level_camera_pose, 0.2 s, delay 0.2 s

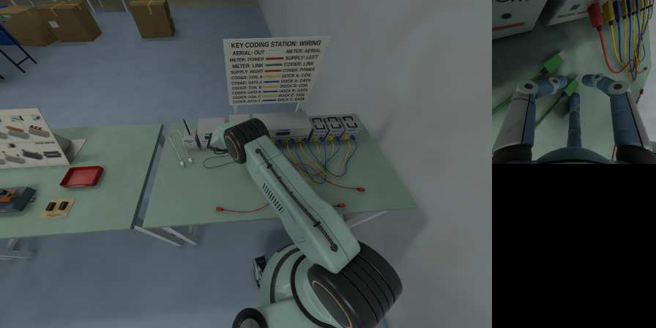R 40 748 553, 72 67 19, 53 -35 -77, 28, tips 0 -21 145, 20 12 147, -18 12 147. Base. Head -11 56. Camera 768, 0 83 55, 100 0 0
R510687388572567519553465423028t500500500i500500500m500500500 B500500500 E500500

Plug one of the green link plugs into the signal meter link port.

R510688388572567518553464423016t500506501i493496500m505495500
